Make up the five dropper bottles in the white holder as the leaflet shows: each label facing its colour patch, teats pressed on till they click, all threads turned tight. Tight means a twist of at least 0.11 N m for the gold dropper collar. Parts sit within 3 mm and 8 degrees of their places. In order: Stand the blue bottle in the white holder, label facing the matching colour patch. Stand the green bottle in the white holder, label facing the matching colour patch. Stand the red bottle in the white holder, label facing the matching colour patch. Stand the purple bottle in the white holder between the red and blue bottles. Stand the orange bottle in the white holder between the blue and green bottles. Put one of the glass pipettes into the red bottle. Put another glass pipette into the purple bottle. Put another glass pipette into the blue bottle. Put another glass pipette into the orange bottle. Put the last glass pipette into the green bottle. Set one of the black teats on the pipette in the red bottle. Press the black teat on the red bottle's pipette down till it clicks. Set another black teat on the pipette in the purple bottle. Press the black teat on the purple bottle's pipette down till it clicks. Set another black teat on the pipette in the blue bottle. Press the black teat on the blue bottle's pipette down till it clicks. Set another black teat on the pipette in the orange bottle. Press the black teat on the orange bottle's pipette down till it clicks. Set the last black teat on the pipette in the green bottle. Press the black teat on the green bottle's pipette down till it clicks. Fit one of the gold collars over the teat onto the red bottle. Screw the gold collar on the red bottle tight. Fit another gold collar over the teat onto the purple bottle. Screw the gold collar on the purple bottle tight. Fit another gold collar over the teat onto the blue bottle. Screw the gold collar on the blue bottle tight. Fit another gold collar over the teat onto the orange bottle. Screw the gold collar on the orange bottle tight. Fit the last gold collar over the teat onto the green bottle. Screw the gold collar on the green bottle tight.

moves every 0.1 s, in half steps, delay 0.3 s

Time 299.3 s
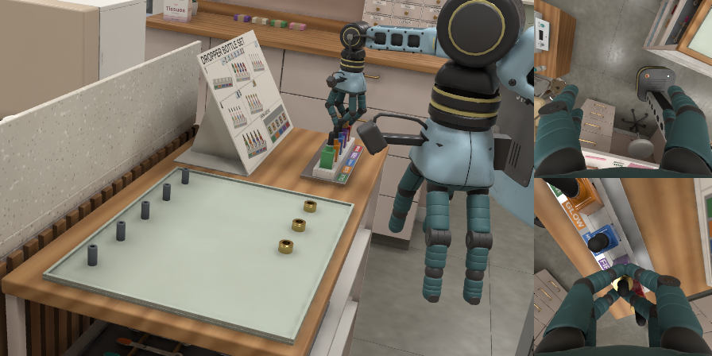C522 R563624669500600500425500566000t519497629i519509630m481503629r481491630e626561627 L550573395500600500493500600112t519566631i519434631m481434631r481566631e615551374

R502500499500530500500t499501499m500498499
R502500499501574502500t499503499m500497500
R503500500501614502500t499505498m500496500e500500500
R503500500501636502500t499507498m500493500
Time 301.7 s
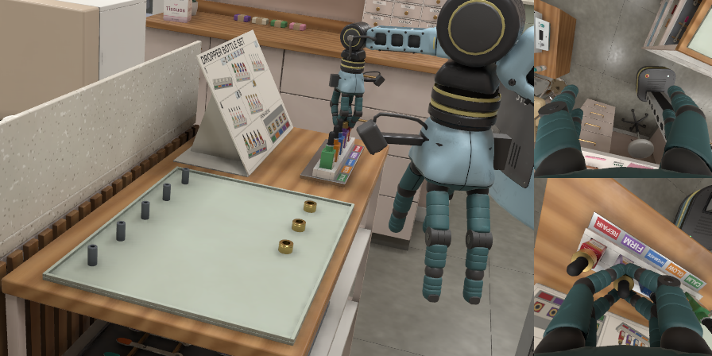C522 R563624669500600500505500400000t519497630i519510630m481504628r481493630e626560627 L550573395500600500493500600112t519566631i519434631m481434631r481566631e615551374

R503500500500650500500m500495498e502500499
R504498499500650500500t500503498i500493497m500493497
R504498499500650500500i500491496m500491496r500507497e503502497
R503498497500650500500i500489494m500492496r500511494
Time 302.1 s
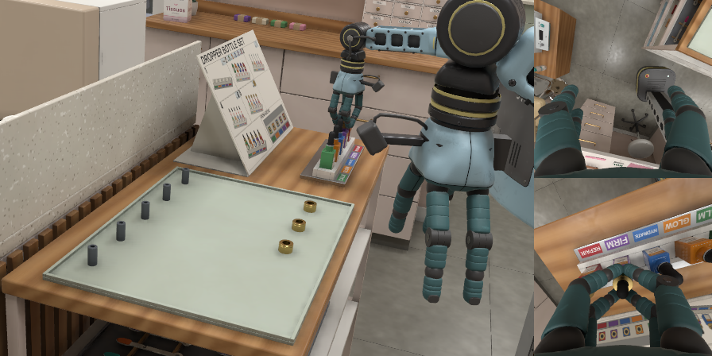C522 R563624669500600500430500429000t519492629i519506629m481506629r481493630e626560627 L550573395500600500493500600112t519566631i519434631m481434631r481566631e615551374

R502498499500622500500i500487493m500496498r500508496
R502498499500576500500i500493496m500497499r500505497
Ri500497498m500497499r500504498
Ri500498499m500497499
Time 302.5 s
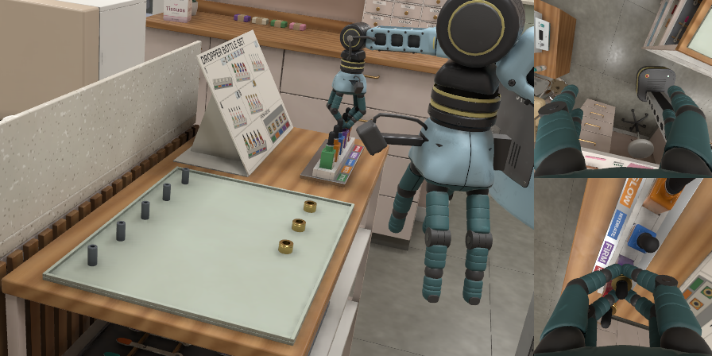C522 R563624669500600500400500504000t519492629i519505629m481505629r481493630e626560627 L550573395500600500493500600112t519566631i519434631m481434631r481566631e615551374

Rr500508496
Ri500495498r500506498
Rt500492501i500507500m500509502r500492501
Rt500492502i500510500
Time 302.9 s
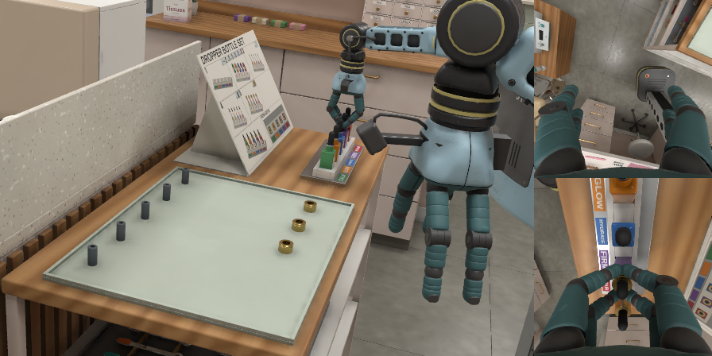C522 R563624669500600500404500527000t519492629i519506629m481506629r481493630e626560627 L550573395500600500493500600112t519566631i519434631m481434631r481566631e615551374

Rt500491503i500509499m500512502r500490502
Rt500496502i500510500m500510501r500493501
Rt500499501i500504502m500504501r500497501
Rt500501500i500501502m500499500r500500501
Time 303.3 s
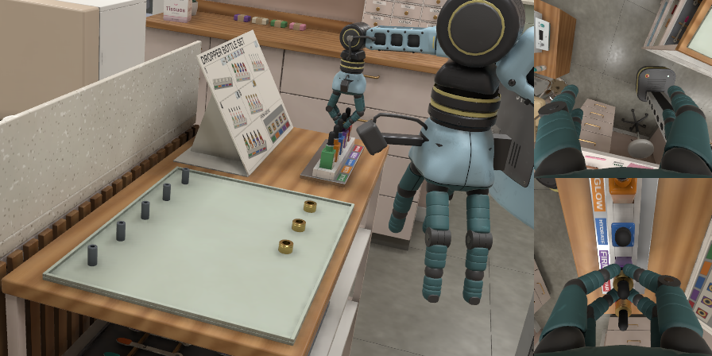C522 R563624669500600500404500527009t519486630i519512629m481512631r481488630e626560627 L550573395500600500493500600112t519566631i519434631m481434631r481566631e615551374

Rr500501500
Ri500498501
hold
hold
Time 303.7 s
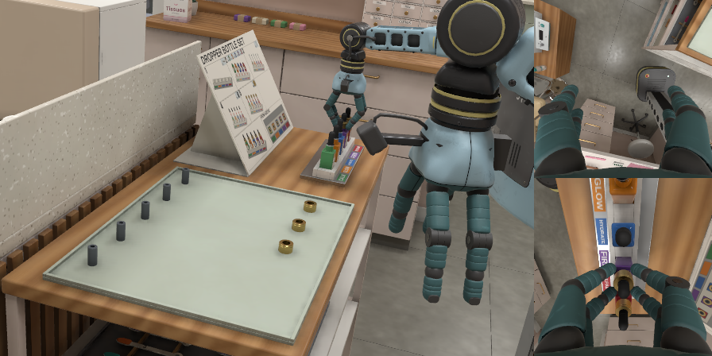C522 R563624669500600500404500527017t519484631i519517630m481517631r481484632e626560627 L550573395500600500493500600112t519566631i519434631m481434631r481566631e615551374

R502498499501476502500e503506497
R502498499501450502500
R502496499500430500500
R503496500500418500500
R502496499500396500500e497504500
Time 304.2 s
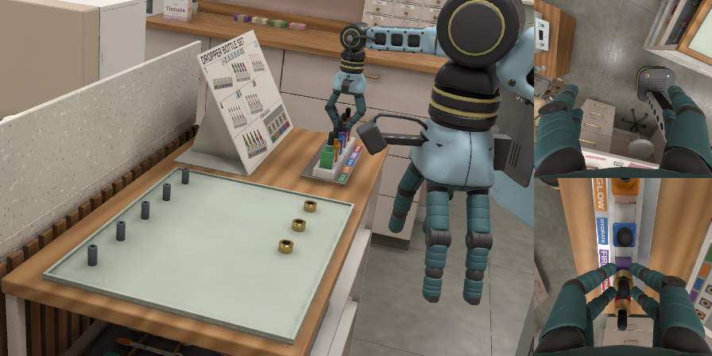C522 R563624669500600500401500517015t519484631i519515631m481516631r481484631e626560626 L550573395500600500493500600112t519566631i519434631m481434631r481566631e615551374

R502496499500372500500
R502498499500352500500
R503498500500344500500e502502499
R502498499500340500500
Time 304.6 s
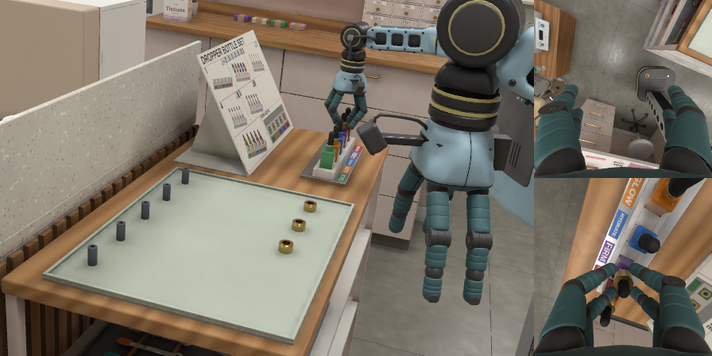C522 R563624669500600500407500463015t519484631i519515631m481516631r481484631e627560626 L550573395500600500493500600112t519566631i519434631m481434631r481566631e615551374

R502498499500340500500
R502500499500338500500e497502500
R502500499500338500500
R502498499500340500500
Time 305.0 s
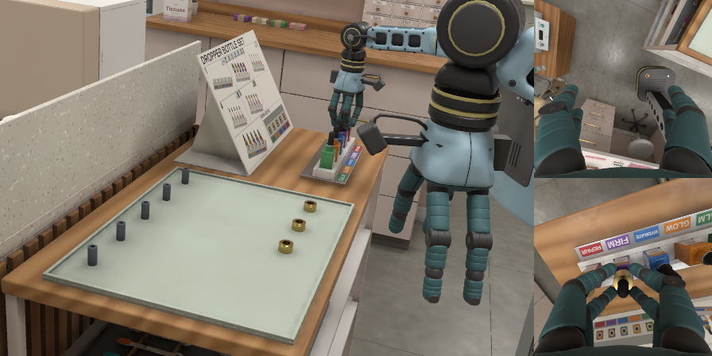C522 R563624669500600500459500409015t519484631i519515631m481516631r481484631e627560626 L550573395500600500493500600112t519566631i519434631m481434631r481566631e615551374

R503498500500340500500e499504498
R503498500500340500500
R503498500500338500500
R502500499500338500500e503500497
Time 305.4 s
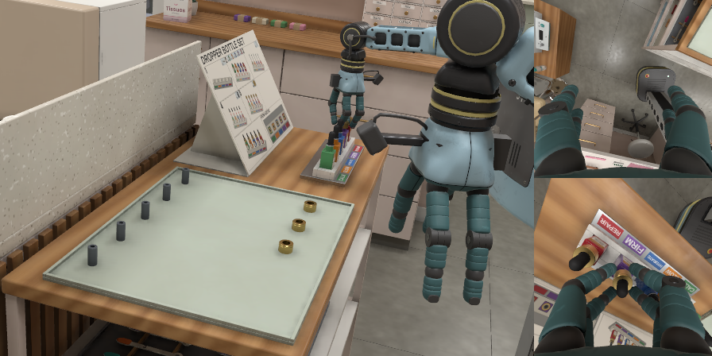C522 R563624669500600500555500417015t519484631i519515631m481516631r481484631e626560627 L550573395500600500493500600112t519566631i519434631m481434631r481566631e615551374

R502498499500338500500
R502498499500340500500e503504497
R503498500500340500500
R503500500498340501500
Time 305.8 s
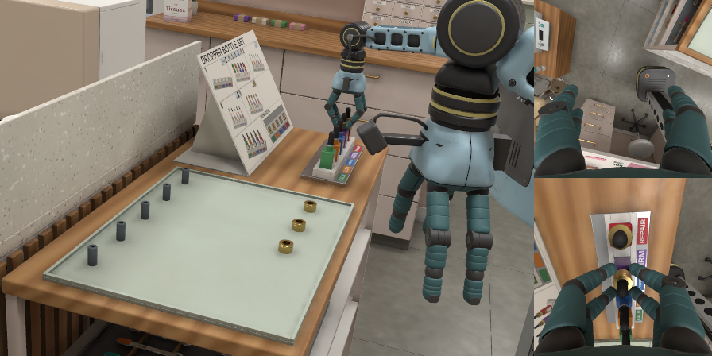C522 R563624669501600500600499491015t519484631i519515631m481516631r481484631e626560627 L550573395500600500493500600112t519566631i519434631m481434631r481566631e615551374

R502500499498338501500e503502497
R502498499498338501500
R502498499500338500500
R503498500500340500500e503502497
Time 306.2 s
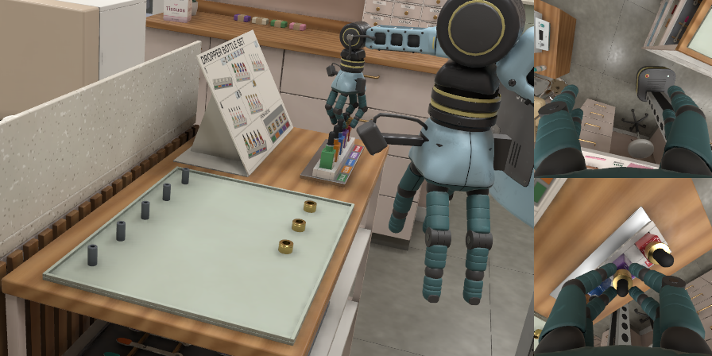C522 R563624669500600500569500572015t519484631i519515631m481516631r481484631e626560627 L550573395500600500493500600112t519566631i519434631m481434631r481566631e615551374

R502498499500340500500
R502498499498340501500
R502498499498346501500e503500497
R503500500500388500500
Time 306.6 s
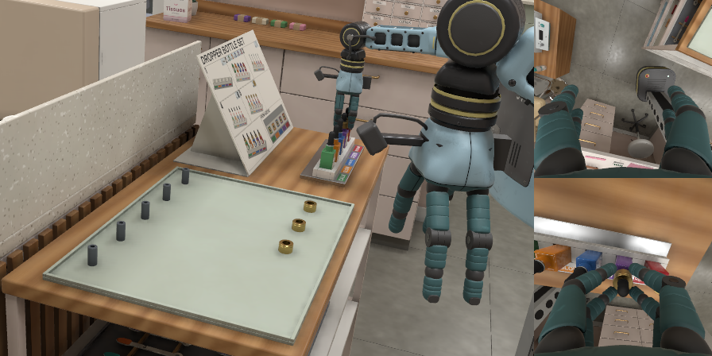C522 R563624669500600500486500599015t519484631i519515631m481516631r481484631e626560626 L550573395500600500493500600112t519566631i519434631m481434631r481566631e615551374

R503500500500436500500
hold
R502498499
hold
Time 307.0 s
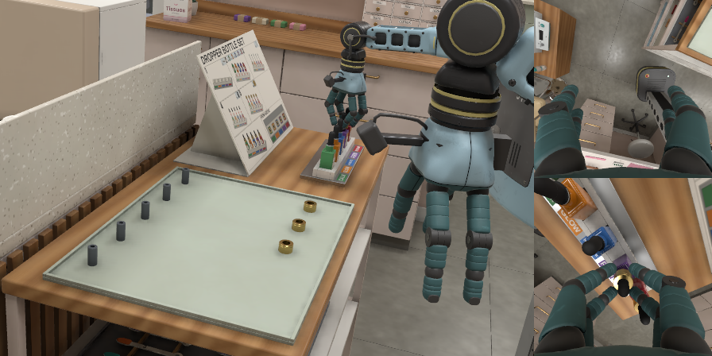C522 R563624669500600500427500568015t519484631i519515631m481516631r481484631e626560626 L550573395500600500493500600112t519566631i519434631m481434631r481566631e615551374

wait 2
Rt500512498i500488497m500487497r500513497
hold
Ri500489497r500511497
Rt500505499i500493498m500493498r500507498
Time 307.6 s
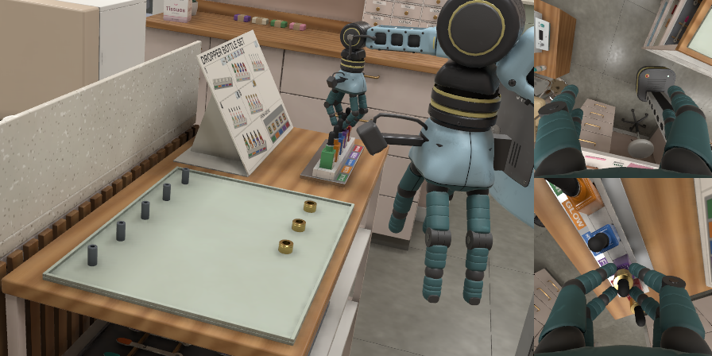C522 R563624669500600500424500566014t519485631i519515631m481516631r481484631e626560627 L550573395500600500493500600112t519566631i519434631m481434631r481566631e615551374

Rt499506498i500489496m500491496r500510496
Rt499507497m500488494r500513494
Rt499504498i500493497m500485492r500510495
Rt500503499i500495498m500486492r500506497
Rt500502499i500496498m500493497r500504498
Rt500503498m500496498r500504498
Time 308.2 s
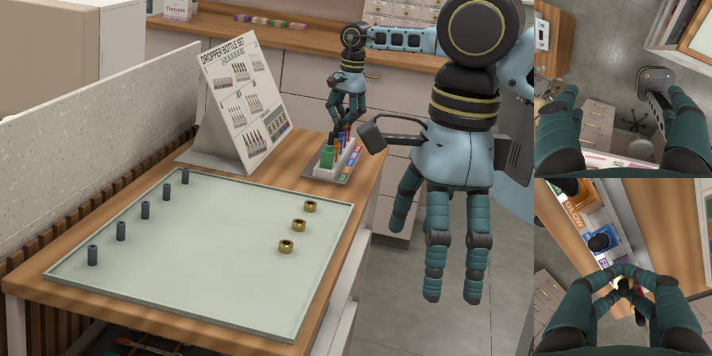C522 R563624669500600500425500566000t518494630i519507630m481506630r481494630e626560627 L550573395500600500493500600112t519566631i519434631m481434631r481566631e615551374

Rt500505497m500495498
Rt500508496m500493496
Rt499509495m500490495
Rt499510495m500488493
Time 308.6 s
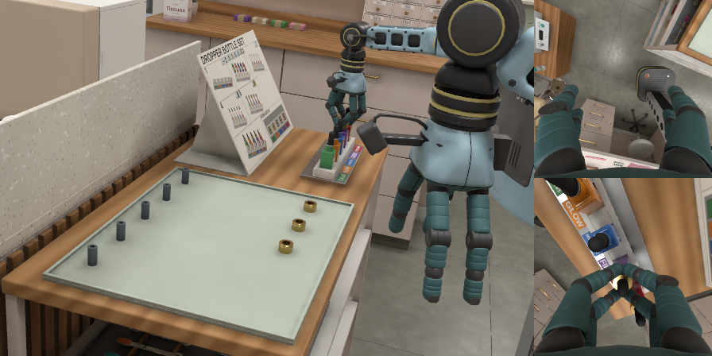C522 R563624669500600500425500566000t519494630i519507630m481506629r481492630e626560627 L550573395500600500493500600112t519566631i519434631m481434631r481566631e615551374

R502498499500504500500t499510495m500486492
R502498499500538500500m500485491
R502500499500582500500t500503500m500493497e503502497
R504500499501620502500t500498501m500499500
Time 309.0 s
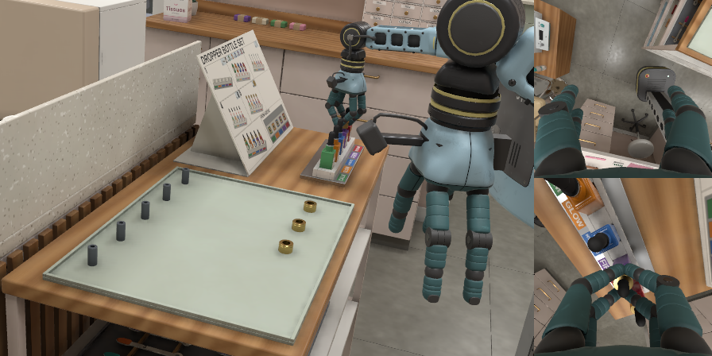C522 R563624669500600500425500566000t519496629i519508630m481505629r481492630e626560627 L550573395500600500493500600112t519566631i519434631m481434631r481566631e615551374

R504498499501638502500t500498501
R504498499500646500500e502502499
R502500499500648500500t499501500m500496498
R502500499500650500500t499503499m500493497
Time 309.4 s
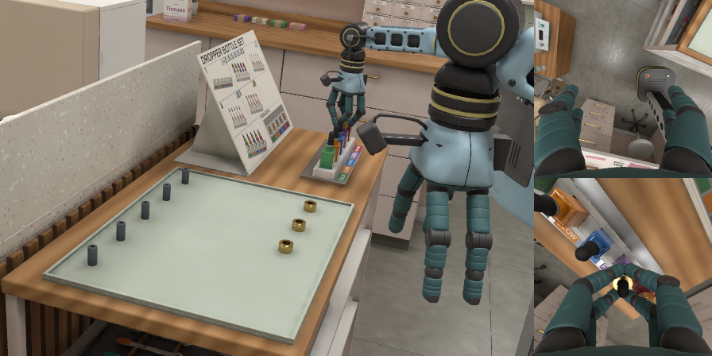C522 R563624669500600500452500588000t519496630i519508630m481504628r481491630e626560626 L550573395500600500493500600112t519566631i519434631m481434631r481566631e615551374

R502498499500650500500t498505497m500491495e500502500 Le500498500
R502498499500650500500t498507496m500489494
R502498499500650500500t499508495m500488493
R502498499502650499500e499500498
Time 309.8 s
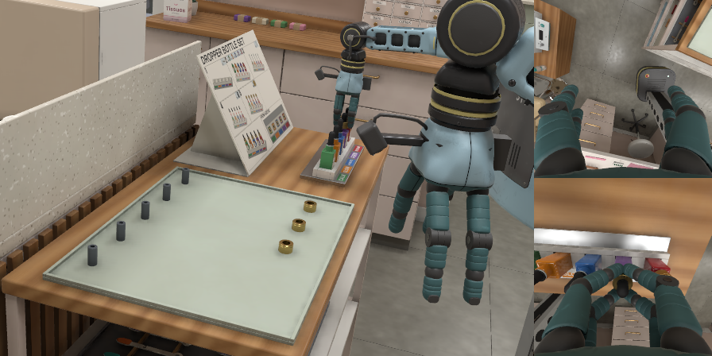C522 R563624669500600500531500595000t519494630i519507630m481505629r481492630e626560626 L550573395500600500493500600112t519566631i519434631m481434631r481566631e615551374

R502498499502650499500
R502498499500650500500e503504497
R503498500500650500500
R504498499500650500500
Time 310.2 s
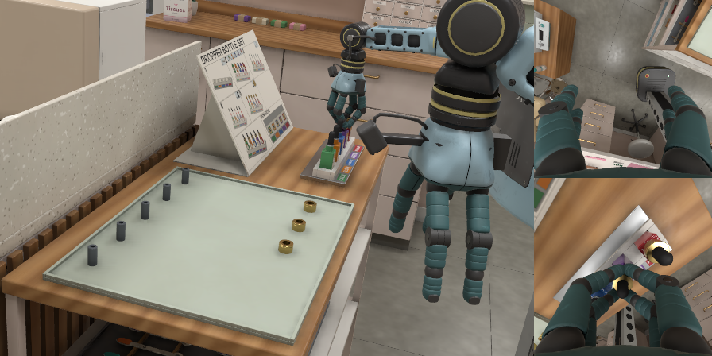C522 R563624669500600500595500531000t518496629i519508630m481504628r481492630e626560627 L550573395500600500493500600112t519566631i519434631m481434631r481566631e615551374

R504498499500650500500e502502499
R502498499502650499500
R502498499500650500500
R502498499500650500500e499504498
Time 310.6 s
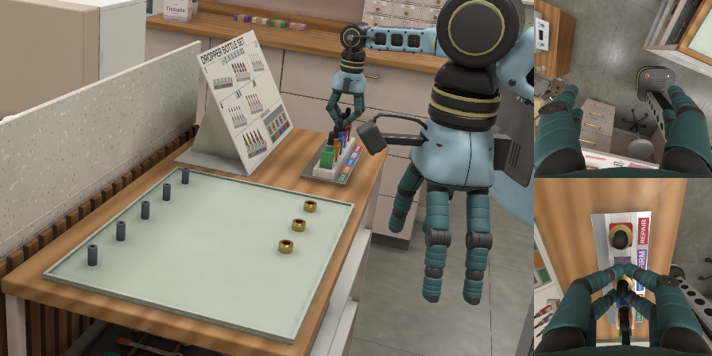C522 R563624669500600500587500451000t518496629i519508630m481504628r481492630e626560626 L550573395500600500493500600112t519566631i519434631m481434631r481566631e615551374

R502498499500650500500
R502498499500650500500
R502498499500650500500e502500499
R502498499500650500500
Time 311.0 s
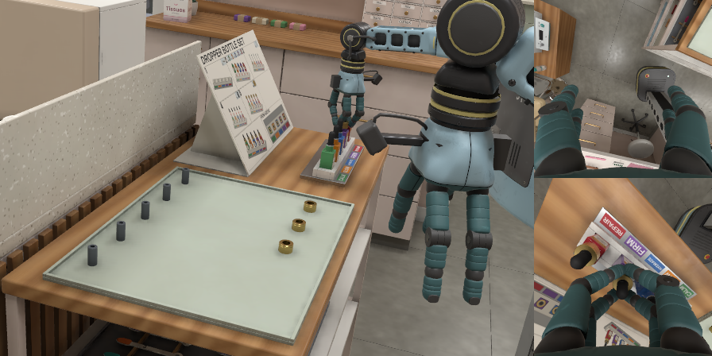C522 R563624669500600500522500402000t518496629i519508630m481504628r481492630e626561626 L550573395500600500493500600112t519566631i519434631m481434631r481566631e615551374

R504498499500650500500
R504498499500650500500e497502500
R502498499500650500500
R502498499500650500500
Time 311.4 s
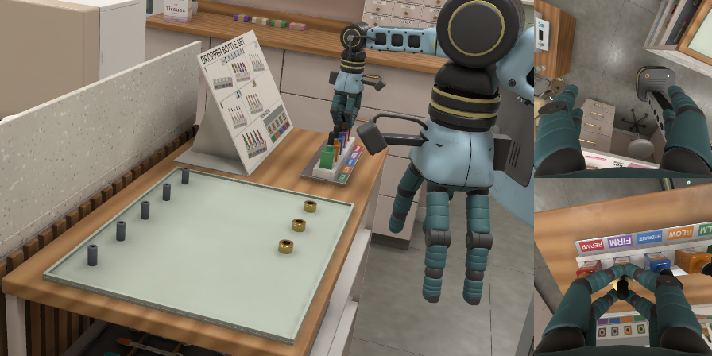C522 R563624669500600500442500418000t518496629i519508630m481504628r481492630e626560626 L550573395500600500493500600112t519566631i519434631m481434631r481566631e615551374

R502500499500646500500e497502500
R502498499500612500500
R502498499500566500500
R504498499500530500500
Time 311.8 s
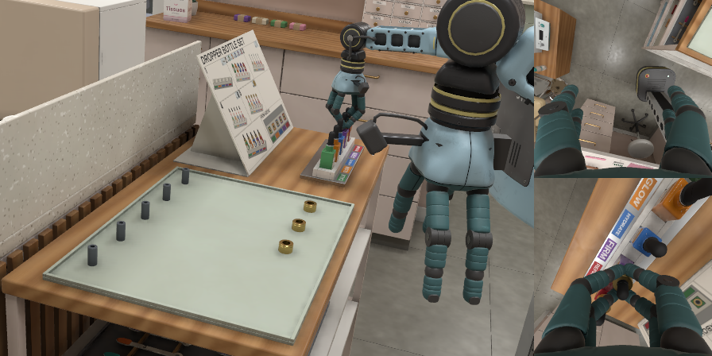C522 R563624669500600500402500478000t518496629i519508630m481504628r481492630e626560627 L550573395500600500493500600112t519566631i519434631m481434631r481566631e615551374

hold
hold
R502498499
hold
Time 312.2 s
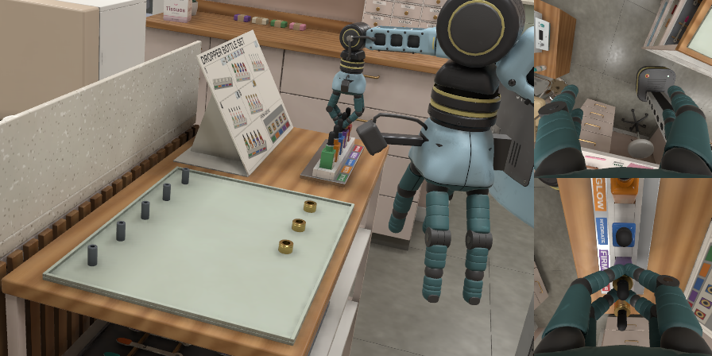C522 R563624669500600500404500527000t518496629i519508630m481504628r481492630e626560627 L550573395500600500493500600112t519566631i519434631m481434631r481566631e615551374

Rt500486503i500507501m500513503r500493501
Rt500477503
Rt500477503m500513502
Rt500483501i500506501m500513502
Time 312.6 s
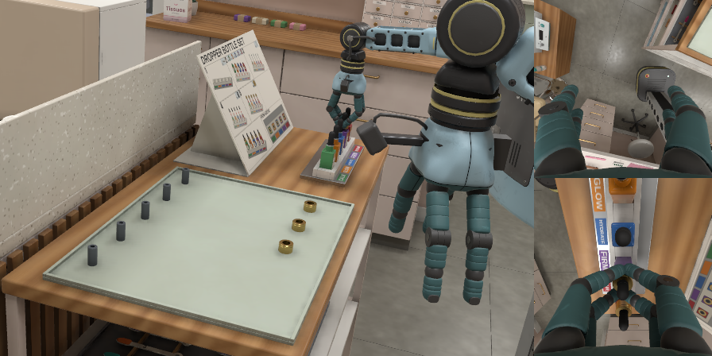C522 R563624669500600500404500527000t518496629i519508630m481504628r481492630e626560627 L550573395500600500493500600112t519566631i519434631m481434631r481566631e615551374

Rt500502500i500502500m500504501
Rt500510500m500499501
Rt500512499
hold
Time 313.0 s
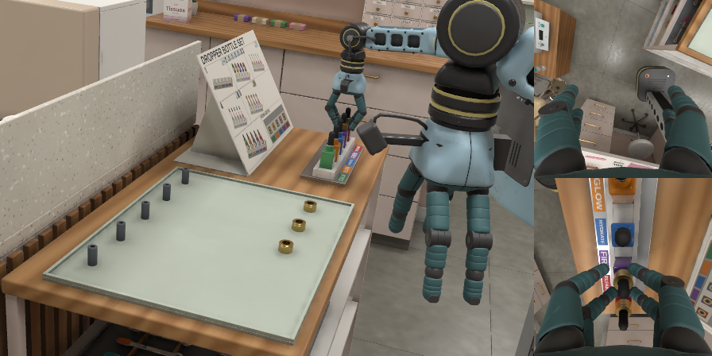C522 R563624669500600500404500527028t518471632i519515631m481518631r481485631e626560627 L550573395500600500493500600112t519566631i519434631m481434631r481566631e615551374

Rt500504500m500498500
Rt500502500
hold
hold
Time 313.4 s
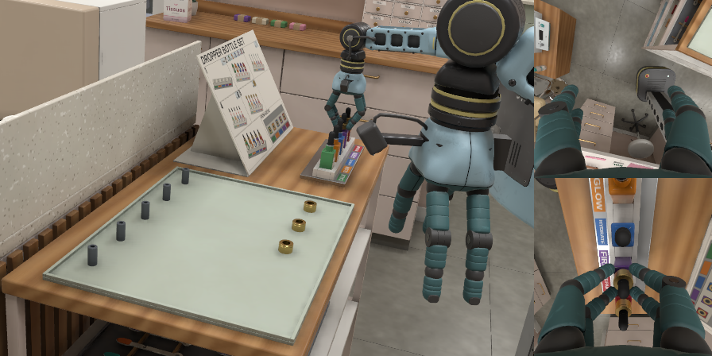C522 R563624669500600500404500527017t518483631i519516631m481516631r481485631e626560627 L550573395500600500493500600112t519566631i519434631m481434631r481566631e615551374

R502498499500450500500
R502498499500400500500e502500499
R502498499500362500500
R503498500500346500500e502502499
R503500500500342500500
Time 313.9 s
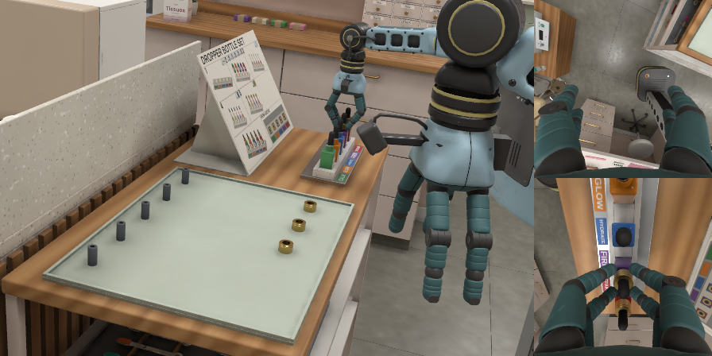C522 R563624669500600500402500522015t518485631i519516631m481515631r481485631e626560627 L550573395500600500493500600112t519566631i519434631m481434631r481566631e615551374

R503500500500340500500e502504499
R502500499500340500500
R502498499500338500500
R502498499500338500500e497502500
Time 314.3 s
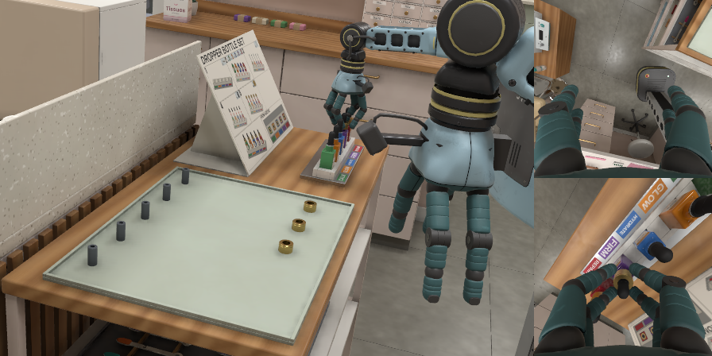C522 R563624669500600500423500436015t518485631i519516631m481515631r481485631e626560627 L550573395500600500493500600112t519566631i519434631m481434631r481566631e615551374

R502498499500338500500
R502498499500338500500
R502498499500340500500e502500499
R502498499500340500500
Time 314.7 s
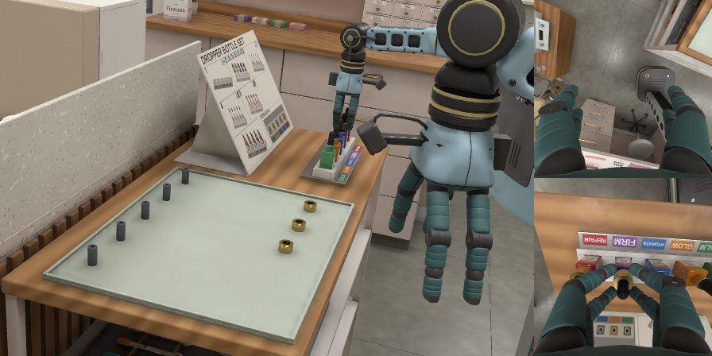C522 R563624669500600500491500400015t518485631i519516631m481515631r481485631e626560627 L550573395500600500493500600112t519566631i519434631m481434631r481566631e615551374

R502498499500338500500e503504497
R503498500500338500500
R503498500500338500500
R504500499500340500500e502502499
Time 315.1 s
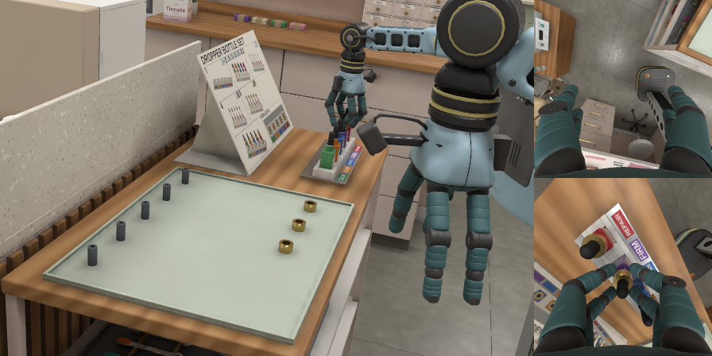C522 R563624669500600500572500431015t518485631i519516631m481515631r481485631e626560627 L550573395500600500493500600112t519566631i519434631m481434631r481566631e615551374

R502500499500340500500
R502498499500340500500
R502498499500338500500e502504499 Le500498500
R502498499498338501500
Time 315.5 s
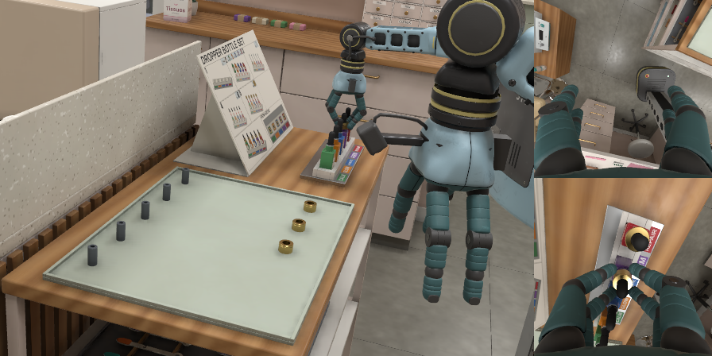C522 R563624669501600500597499524015t518485631i519516631m481515631r481485631e626560627 L550573395500600500493500600112t519566631i519434631m481434631r481566631e615551374

R503500500498338501500
R503500500500338500500e503502497
R503498500500338500500
R502498499500340500500
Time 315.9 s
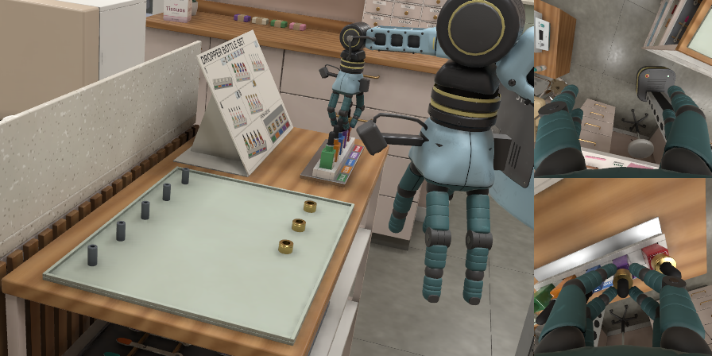C522 R563624669500600500541500591015t518485631i519516631m481515631r481485631e626560627 L550573395500600500493500600112t519566631i519434631m481434631r481566631e615551374

R502498499500348500500e502500499
R502498499500388500500
hold
hold
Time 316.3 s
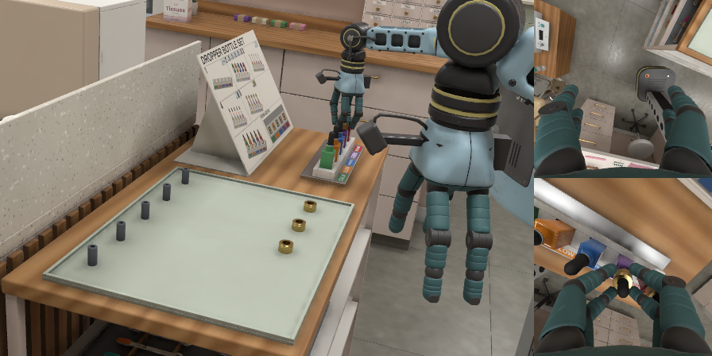C522 R563624669500600500455500589015t518485631i519516631m481515631r481485631e626560626 L550573395500600500493500600112t519566631i519434631m481434631r481566631e615551374

hold
hold
hold
hold
